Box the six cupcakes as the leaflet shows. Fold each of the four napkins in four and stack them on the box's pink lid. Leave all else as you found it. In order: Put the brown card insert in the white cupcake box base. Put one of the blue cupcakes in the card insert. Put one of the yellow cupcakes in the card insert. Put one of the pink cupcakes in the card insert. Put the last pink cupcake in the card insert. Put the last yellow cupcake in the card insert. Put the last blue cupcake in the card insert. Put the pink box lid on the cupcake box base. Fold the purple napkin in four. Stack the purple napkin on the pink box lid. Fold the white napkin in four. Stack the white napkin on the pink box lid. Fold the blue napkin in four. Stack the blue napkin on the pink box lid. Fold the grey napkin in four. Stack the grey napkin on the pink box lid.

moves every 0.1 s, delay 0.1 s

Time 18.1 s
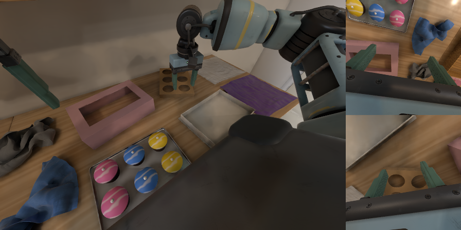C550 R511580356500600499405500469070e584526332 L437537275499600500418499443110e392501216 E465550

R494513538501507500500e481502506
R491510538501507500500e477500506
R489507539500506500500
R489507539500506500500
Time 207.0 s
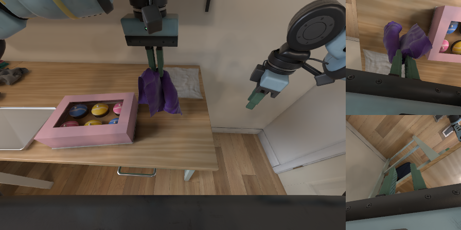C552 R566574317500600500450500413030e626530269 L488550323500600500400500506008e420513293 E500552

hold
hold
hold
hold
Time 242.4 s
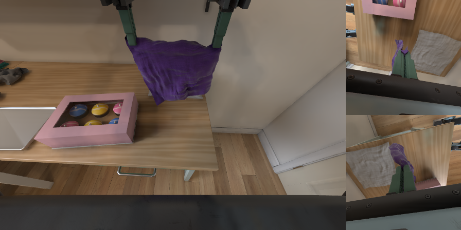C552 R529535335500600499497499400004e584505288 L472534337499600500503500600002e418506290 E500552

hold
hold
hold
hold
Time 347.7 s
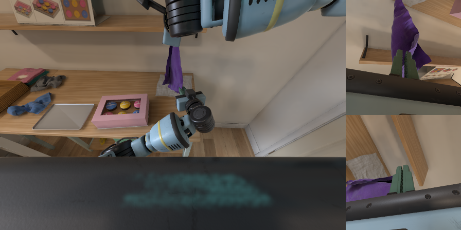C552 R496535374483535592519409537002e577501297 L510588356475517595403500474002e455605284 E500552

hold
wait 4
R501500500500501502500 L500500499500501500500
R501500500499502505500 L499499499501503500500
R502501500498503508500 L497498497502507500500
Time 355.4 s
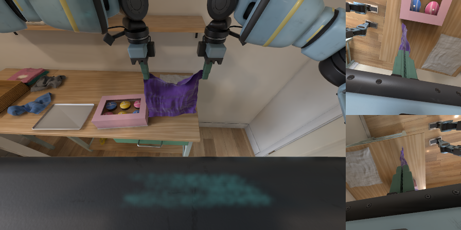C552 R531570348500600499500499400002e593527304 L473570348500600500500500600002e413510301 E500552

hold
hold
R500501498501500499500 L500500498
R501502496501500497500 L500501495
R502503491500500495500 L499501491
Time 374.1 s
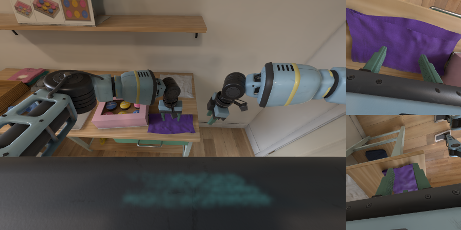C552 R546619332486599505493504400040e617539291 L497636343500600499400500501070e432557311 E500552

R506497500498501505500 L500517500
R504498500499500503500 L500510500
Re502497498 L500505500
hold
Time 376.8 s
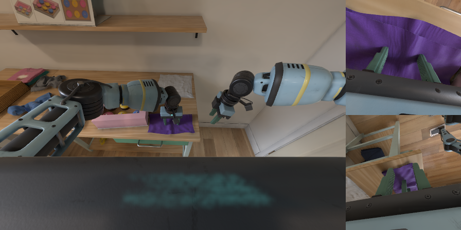C552 R548618332480598502491500400040e619539289 L497645343499600500400499500058e434561311 E500552

L500503499500500499495
hold
L500504499500501500495
hold
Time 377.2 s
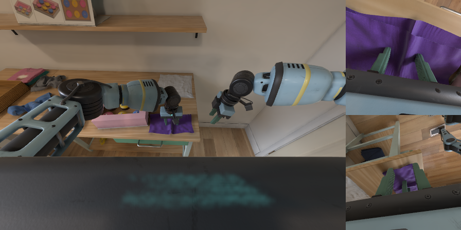C552 R548618332480598502491500400040e619539289 L497645343500600500400500500049e434561311 E500552

L500504500499500499494
hold
L500504499500500500495
L500503499500500500500
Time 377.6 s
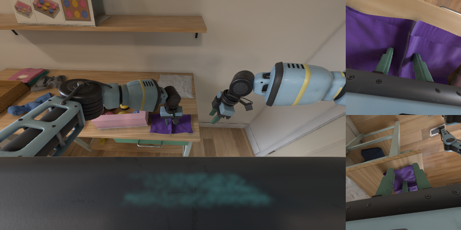C552 R548618332480598502491500400040e619539289 L497645344500600500400500500039e434561311 E500552

L500503499499500499495
L500504499
L500504499500500500494
hold
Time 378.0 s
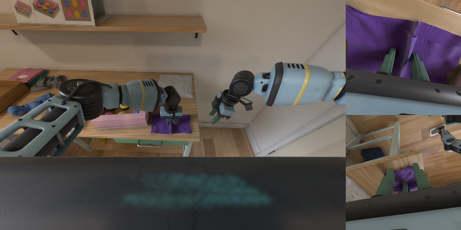C552 R548618332480598502491500400040e619539289 L497645343500600500400500500028e434561311 E500552

L501503499500500500495
hold
L500504499499500499495
hold
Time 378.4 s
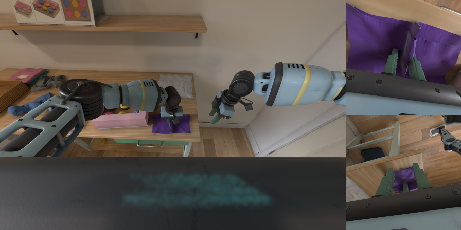C552 R548618332480598502491500400040e619539289 L497645343500600500400500500019e434561311 E500552

L500504500500500500494
L500504500
L500504499499500500496
hold
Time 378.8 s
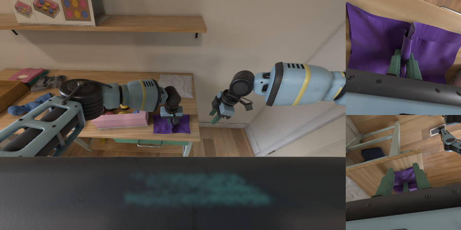C552 R548618332480598502491500400040e619539289 L497645343500600500400500500010e434561311 E500552

L500503499500500500495
L499503499500501500495
L499504499
hold
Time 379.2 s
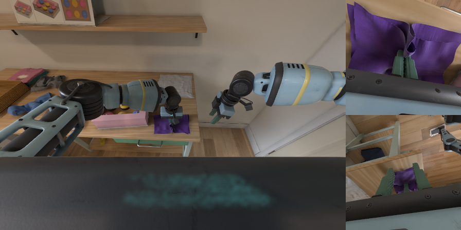C552 R548618332480598502491500400040e619539289 L497645343500600500400500501003e434561311 E500552

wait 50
L500500500
hold
L499496500
L499491499
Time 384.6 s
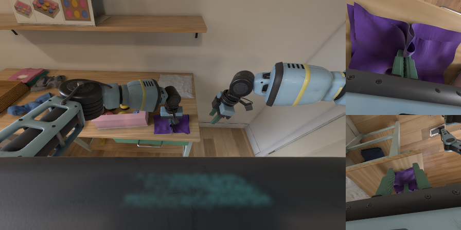C552 R548618332480598502491500400040e619539289 L497645343500600500400500501003e434561311 E500552

L500488500
L501487500
L501486500
L500486500
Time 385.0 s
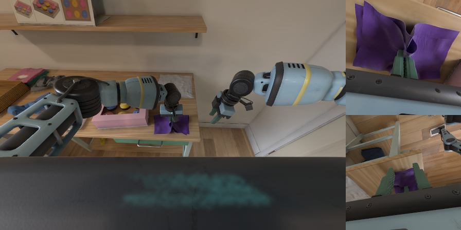C552 R548617332480598502491500400040e619539289 L497639343500600500400500501003e432558311 E500552

L499488500
L500490500
L500493500
L500495500
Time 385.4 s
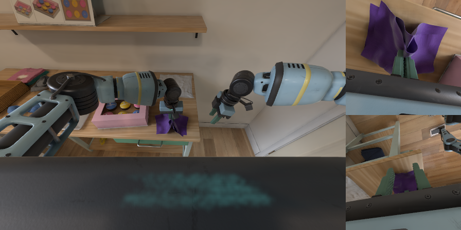C552 R548617332480598502491500400040e619539289 L497634343500600500400500501003e431556311 E500552

hold
hold
hold
hold
hold
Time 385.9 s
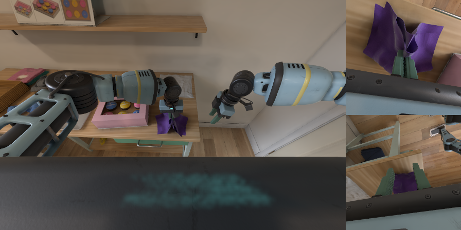C552 R548618332480598502491500400040e619539289 L497633343500600500400500501003e431555311 E500552

L500501500
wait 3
L500498500
L500494500
L500487500
L499482501e496487501
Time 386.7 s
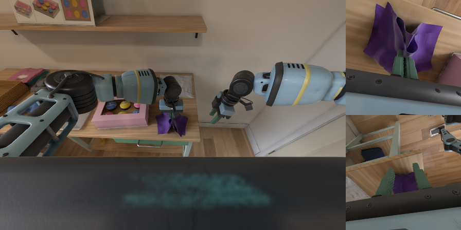C552 R548618332480598502491500400040e619539289 L497631343500600500400500501003e431554312 E500552

L499477501e496484501
L499475501e496485500
L499473501500499499500e496485500
L499474501
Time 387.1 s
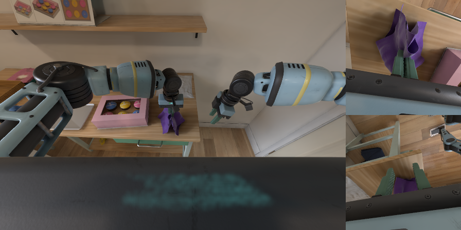C552 R548617332480598502491500400040e619539289 L496621344500600500400500500003e429547312 E500552

L498474502500500500500
L497474503
L495474503
L492476504500499500500
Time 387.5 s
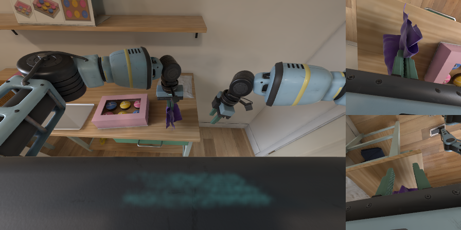C552 R548618332480598502491500400040e619539289 L495610345500600500400500500003e427541312 E500552

L490477506
L488477507500499500500
L487479508500499500500
L485481508499499500500e491488497
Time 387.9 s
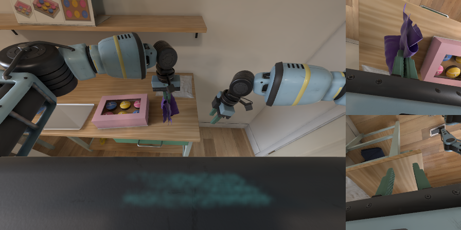C552 R548618332480598502491500400040e619539289 L491599347500600500400500498003e423537311 E500552

L482483509499498500500
L480485511500498500500
L479489511
L478493511500499500500
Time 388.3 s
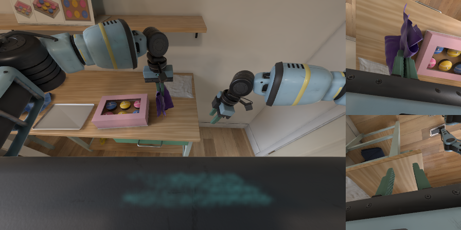C552 R548618332480598502491500400040e619539289 L483592352501600500400501496003e418533309 E500552

L477496512500498500500
L477497512
L478498510500499501500
L482499509
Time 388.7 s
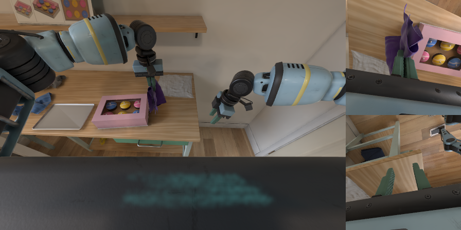C552 R548618332480598502491500400040e619539289 L473590357501600500400501494003e413534308 E500552

L488500507500499500500
L493500504
hold
L499500500
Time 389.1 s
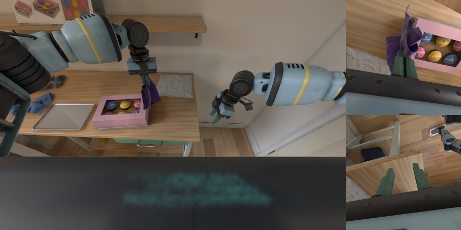C552 R548618332480598502491500400040e619539289 L468590359500600500400500493003e411534308 E500552

hold
hold
hold
hold
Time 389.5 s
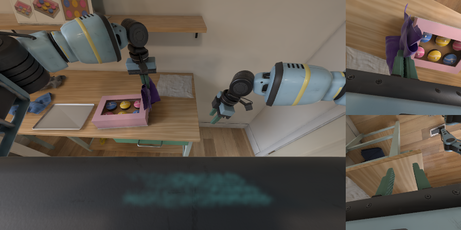C552 R548618332480598502491500400040e619539289 L468590359500600500400500493003e411534308 E500552

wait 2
L499501501
L497502502
L493505504e497499499
L491507505
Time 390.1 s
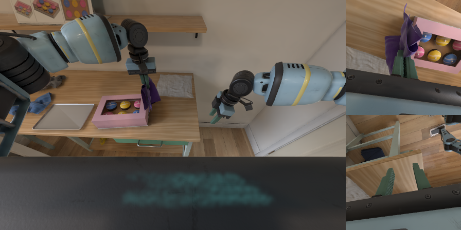C552 R548618332480598502491500400040e619539289 L467591360500600500400500493003e411534308 E500552

L489509507
L487510508501500500500
L487510507
L487510507
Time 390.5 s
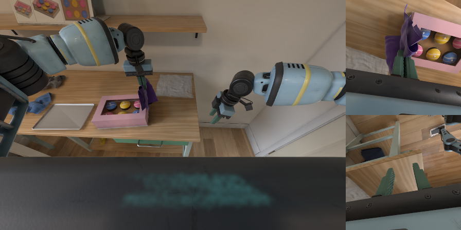C552 R548618332480598502491500400040e619539289 L462595363500600500400500493003e409536307 E500552

L486510506
L485510504500500499500
L485509502500500498500
L485509501501500498500
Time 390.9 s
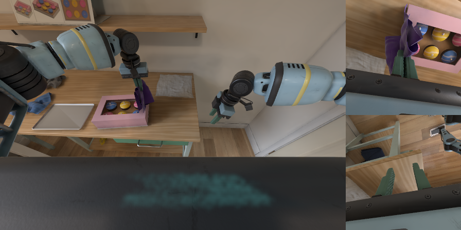C552 R548618332480598502491500400040e619539289 L456599365501600500400501493003e405539306 E500552

L486509500501500498500
L485509499500500497500
L485509499500500496500
L486509499500500495500
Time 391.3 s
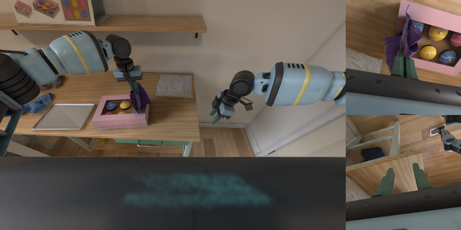C552 R548618332480598502491500400040e619539289 L449603365506600501400506493003e399542303 E500552

L486510499500500494500e485505492
L486510499501500494500
L486509499501500494500
L486509499500500494500
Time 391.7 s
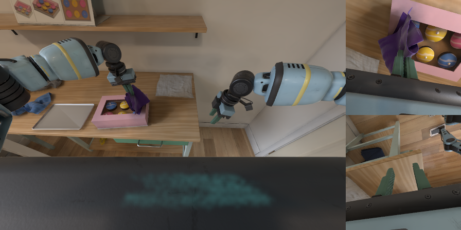C552 R548618332480598502491500400040e619539289 L443607364514599502401514493003e392545300 E500552

L486509500500500494500
L486509500501500494500
L486510499501500494500
L486509499501500494500
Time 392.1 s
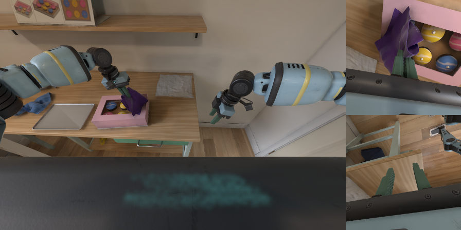C552 R548618332480598502491500400040e619539289 L437611364523597502403524493003e387549296 E500552

L486509499500500494500
L486509499500500493500
L486510499501500493500
L486509499501500493500
